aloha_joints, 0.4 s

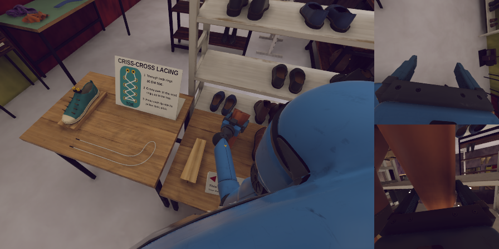R joints 31 -3 86 -76 -38 81, 435 -587 200, 34 -90 -26, 93 37 -5, 90. L joints 74 -3 120 0 -82 -142, 200 646 268, 15 56 -82, 90 27 35, 94. Torso joints 738. Base. Head -32 54. Camera 92 -38 954, 50 -30 -81, -52 -85 0
[1.298, -0.049, 2.097, -0.004, -1.435, -2.484, 1.00, 0.549, -0.059, 1.493, -1.322, -0.655, 1.408, 0.96, 0.738, 0.000, 0.000, 0.000, -0.551, 0.949]

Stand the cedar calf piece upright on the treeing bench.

[1.299, -0.049, 2.096, -0.003, -1.434, -2.485, 1.00, 0.393, -0.051, 1.364, -1.755, -0.974, 1.852, 0.86, 0.738, 0.000, 0.000, 0.000, -0.551, 0.949]
